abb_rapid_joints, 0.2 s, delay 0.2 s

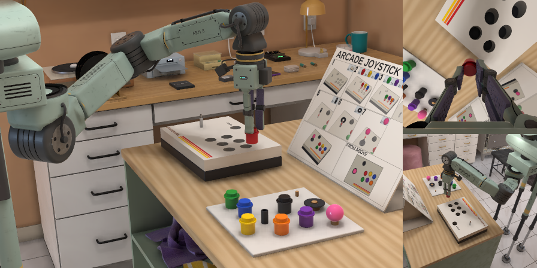R joints -38 108 72 97 -110 -105 -14, 690 -119 134, 1 0 -100, 77 63 0, 23. Torso joints 585. Base. Camera -41 -1439 602, 39 87 -31, 90 -43 -5
MoveAbsJ [-37.5,107.9,71.7,97.3,-110.4,-104.8,-14.5], vmax, fine, tool0;
g_MoveTo 22.7;
Set_torso [585.3];
Set_base [0.0,0.0,0.0];

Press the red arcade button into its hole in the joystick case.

MoveAbsJ [-50.4,107.7,71.2,98.9,-111.0,-104.9,2.5], vmax, fine, tool0;
g_MoveTo 0.0;
Set_base [-0.1,0.0,0.0];
